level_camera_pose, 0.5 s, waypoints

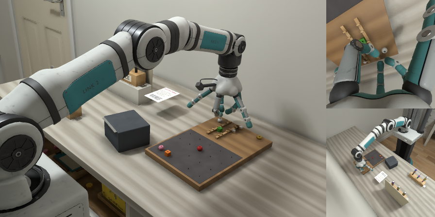R 226 564 1065, 0 100 1, 58 0 82, 20, tips 0 -18 132, 112 -36 129, 10 14 133, -11 14 133, -112 -36 129. Base. Camera 622, 2 46 89, 100 -3 0
R556641516500600501558500582020t500500500i500500500m500500500r500500500l500500500 B500500500

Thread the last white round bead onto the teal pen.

R556644518500600501558500581022m501501500r500500501
